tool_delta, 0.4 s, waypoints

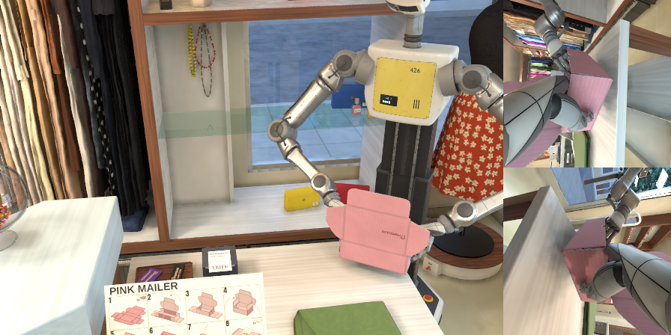R 310 1046 1476, -20 69 -70, 92 -12 -38, 4, tips 17 43 132, 25 63 135, 7 64 135, -12 65 131. L 519 1047 1363, -41 73 -55, 85 8 -52, 3, tips 19 -50 131, 25 -69 135, 7 -70 135, -12 -70 131. Base. Camera 1118, -1 45 89, 100 3 0

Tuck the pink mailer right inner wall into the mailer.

R500500500500500501496t502517494i499491496m499494497r500496498 L500499500501501501497t503469480i498520492m499510497r500505499 B543406575
